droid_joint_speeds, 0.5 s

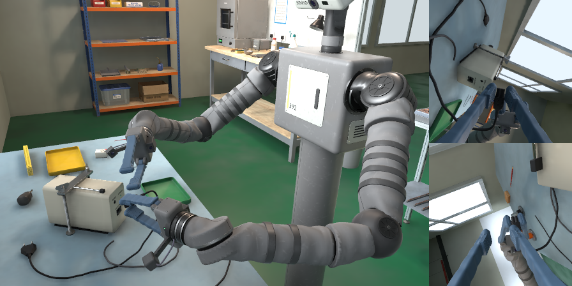R joints 45 18 -37 87 -109 51 -132, 675 55 197, 41 90 -18, -25 -8 -96, 36. L joints 43 36 -40 77 -67 49 15, 694 109 150, 44 -89 -9, 25 3 97, 18. Camera 830 810 591, -42 -83 -38, -89 45 1

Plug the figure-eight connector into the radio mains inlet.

[-0.08, -0.01, 0.00, -0.01, 0.04, -0.05, -0.07, 0.71, 0.00, 0.00, 0.00, 0.00, 0.00, 0.00, 0.00, 1.00]
